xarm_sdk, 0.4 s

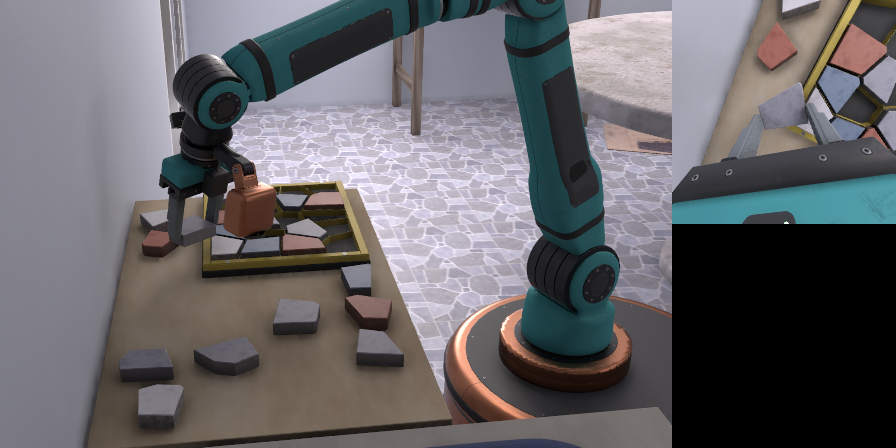R 742 292 880, 20 -19 -96, -70 -72 0, 61. Camera 548 1505 1423, -2 -91 -41, -100 2 -1
arm.set_servo_cartesian([742.3, 291.9, 880.1, -179.8, -16.0, -44.3])
arm.set_gripper_position(468)

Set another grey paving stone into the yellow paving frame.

arm.set_servo_cartesian([719.7, 178.1, 880.3, -180.0, -16.3, -71.4])
arm.set_gripper_position(435)
